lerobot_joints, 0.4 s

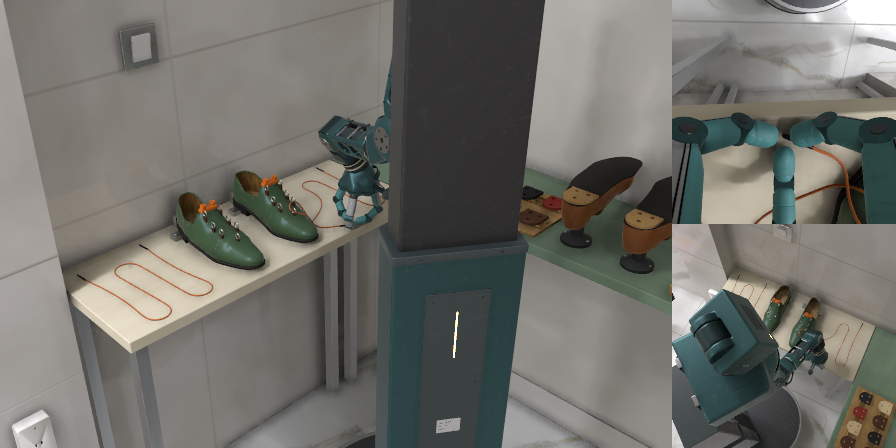R joints -21 6 72 -31 -88 -71, 385 76 3, -1 14 -99, -9 99 14, 13, tips 0 -15 136, 13 7 137, -13 7 137. Torso joints 829. Base. Camera -1230 386 934, 86 -14 -49, -17 -99 -1
{"j1.pos": -20.6, "j2.pos": 6.3, "j3.pos": 72.2, "j4.pos": -30.6, "j5.pos": -88.0, "j6.pos": -71.0, "grip.pos": 9, "thumb_x.pos": 0.0, "thumb_y.pos": -14.6, "thumb_z.pos": 136.5, "index_x.pos": 12.8, "index_y.pos": 7.4, "index_z.pos": 136.8, "middle_x.pos": -12.6, "middle_y.pos": 7.3, "middle_z.pos": 136.8, "t1.pos": 828.7, "forward.pos": 0.0, "left.pos": 0.0, "turn_left.pos": 0.0}

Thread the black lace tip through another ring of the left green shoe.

{"j1.pos": -24.0, "j2.pos": 3.7, "j3.pos": 78.3, "j4.pos": -34.1, "j5.pos": -84.7, "j6.pos": -81.9, "grip.pos": 9, "thumb_x.pos": 0.0, "thumb_y.pos": -14.6, "thumb_z.pos": 136.8, "index_x.pos": 13.1, "index_y.pos": 7.3, "index_z.pos": 136.7, "middle_x.pos": -12.4, "middle_y.pos": 6.9, "middle_z.pos": 136.8, "t1.pos": 828.7, "forward.pos": 0.0, "left.pos": 0.0, "turn_left.pos": 0.0}
